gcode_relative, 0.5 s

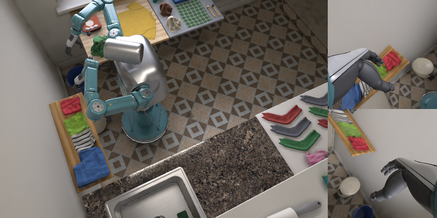R 340 -332 1112, 0 0 -100, 94 35 0, 73, tips 15 3 124, 21 90 125, 4 91 125. L 359 -26 1142, -10 0 -99, -99 5 10, 73, tips 15 -3 124, 21 -91 125, 4 -91 125. Base. Camera 257 864 2539, -19 -35 -92, -91 41 3

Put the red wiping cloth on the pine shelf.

M2
